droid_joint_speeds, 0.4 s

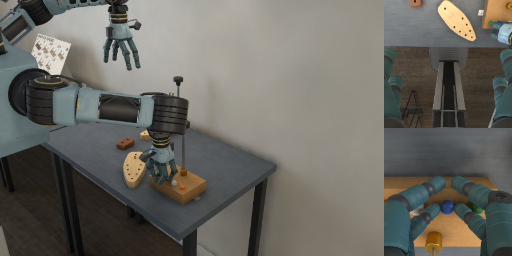R joints 82 49 -112 103 -103 64 148, 437 -209 57, 0 0 -100, -1 100 0, 5, tips 19 -10 131, 19 11 131, -19 15 131, -19 -18 131. L joints 120 13 -96 77 -61 98 -25, 460 11 423, 0 0 -100, 0 -100 0, 112, tips 19 66 131, 19 -66 131, -19 -66 131, -19 66 131. Torso joints 766. Base. Camera -271 -1000 764, 66 61 -44, 68 -73 1

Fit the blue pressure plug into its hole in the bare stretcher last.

[0.00, 0.00, 0.00, 0.01, 0.00, 0.00, 0.00, 1.00, 0.000, 0.007, -0.002, 0.000, -0.008, -0.003, 0.000, -0.004, -0.004, 0.000, 0.011, -0.002, 0.00, 0.00, 0.00, 0.00, 0.00, 0.00, 0.00, 0.00, 0.000, 0.000, 0.000, 0.000, 0.000, 0.000, 0.000, 0.000, 0.000, 0.000, 0.000, 0.000, 0.000, 0.000, 0.000, 0.000]
